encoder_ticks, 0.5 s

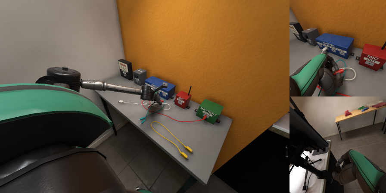R joints 38 22 -10 95 -20 -97 123, 611 -402 240, 77 -13 -63, -28 -95 -15, 10, tips 15 29 124, 15 65 125, 7 44 74, -10 40 66, -21 39 60. L joints 65 75 -88 106 28 -46 119, 532 356 63, 35 -33 -88, -66 -75 1, 2, tips 18 -33 107, 18 -55 110, 7 -45 63, -10 -43 56, -22 -41 51. Torso joints 325. Base. Head 43 38. Camera 85 60 552, 55 54 -64, 69 -73 -3
2475,2304,1930,3132,1818,946,3444,10,15,29,124,15,65,125,7,44,74,-10,40,66,-21,39,60,2789,2896,1042,3250,2364,1520,3407,2,18,-33,107,18,-55,110,7,-45,63,-10,-43,56,-22,-41,51,325,0,0,2048,2541,2475

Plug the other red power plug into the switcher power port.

2475,2303,1930,3132,1818,946,3444,10,16,29,124,15,64,125,7,44,74,-10,40,66,-21,39,60,2773,2858,1075,3206,2357,1339,3563,0,18,-40,103,20,-45,104,7,-45,63,-10,-43,56,-22,-41,52,325,0,0,2048,2540,2475
